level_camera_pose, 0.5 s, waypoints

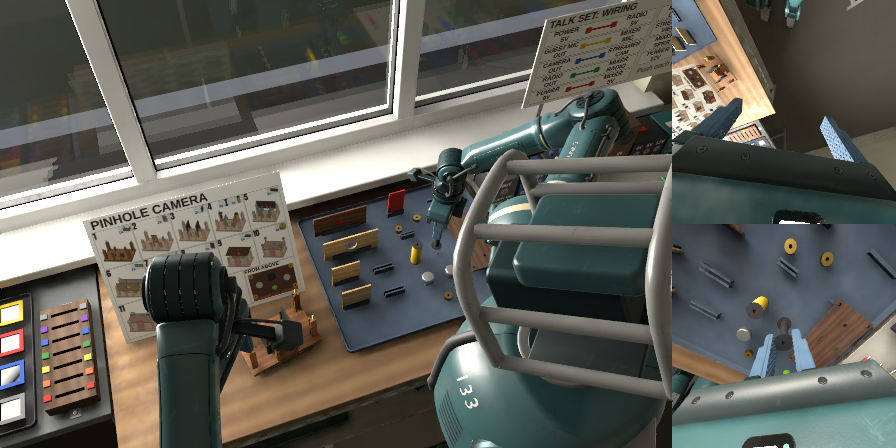R 223 1119 899, -1 100 0, 42 0 91, 23. L -140 659 299, 0 100 0, -28 0 -96, 110. Base. Camera 1226, -1 77 63, 100 2 0
R556780475499600500542500591023 L465665325500600500472500404110 B500500500

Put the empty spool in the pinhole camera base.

R536760462499600500524500597000
